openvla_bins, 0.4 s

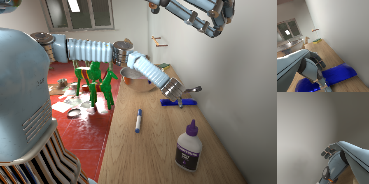R 90 -155 283, 38 21 90, 83 36 -43, 108, tips 16 23 126, 25 155 127, 7 155 127, -11 156 122, -28 156 103. L 205 43 759, 39 77 50, 4 53 -85, 74, tips 17 -44 128, 25 -134 127, 6 -134 127, -11 -136 122, -28 -138 106. Camera 426, -4 -88 -48

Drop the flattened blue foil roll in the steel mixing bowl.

128 128 128 128 128 128 255 128 128 128 128 128 128 128 128 128 128 128 128 128 128 128 128 128 128 128 128 128 139 128 124 128 128 132 128 128 132 128 128 134 128 128 134 128
